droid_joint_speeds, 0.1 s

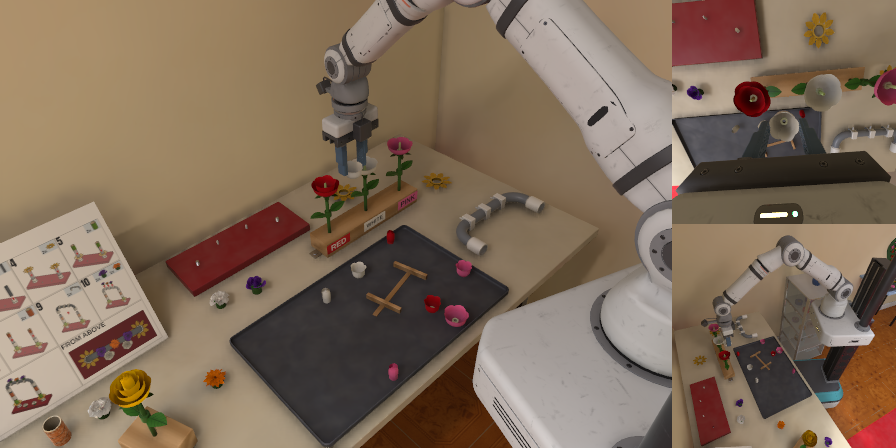R joints -15 52 80 0 47 -5, 679 163 938, 1 0 -100, 34 -94 0, 42. Torso joints 596. Base. Camera -202 500 1553, 73 -24 -63, -36 -93 -6

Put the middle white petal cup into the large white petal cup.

[0.22, 0.36, -0.79, 0.00, 0.42, -0.22, 0.62, 0.001, 0.000, 0.000, 0.00]
